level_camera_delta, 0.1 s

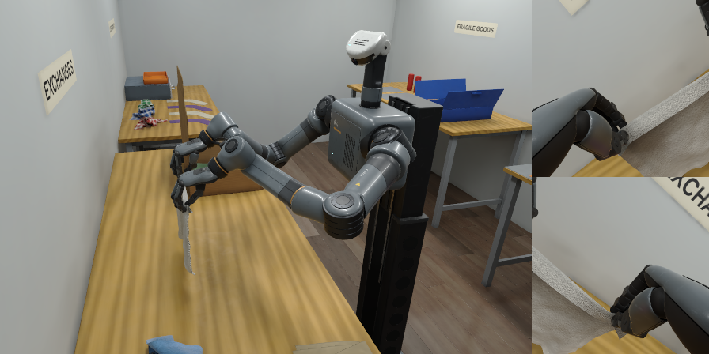R -277 558 1247, -25 96 -8, -93 -27 -25, 0, tips 14 36 124, 24 50 125, 6 52 125, -13 47 121. L -223 559 1042, -26 97 -4, 95 26 19, 0, tips 19 -45 120, 25 -61 125, 6 -60 125, -13 -54 120. Base. Camera 860, 1 41 91, 100 -1 0

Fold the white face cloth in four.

R498529504500500500500t507535482i498479489m500489494r500501500 L500530502500500500500t503477488i498520492m500511495r500500500 B500500500
